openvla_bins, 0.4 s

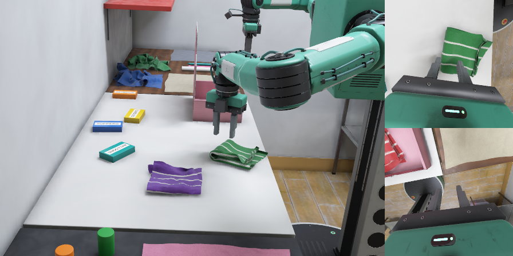R 228 -317 1807, -5 93 38, 2 -38 93, 36. L 95 12 1303, -3 93 38, 89 20 -41, 40. Base. Camera 570, 4 -93 -38

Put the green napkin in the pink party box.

128 128 128 128 128 128 84 127 153 140 126 130 125 92 128 128 128
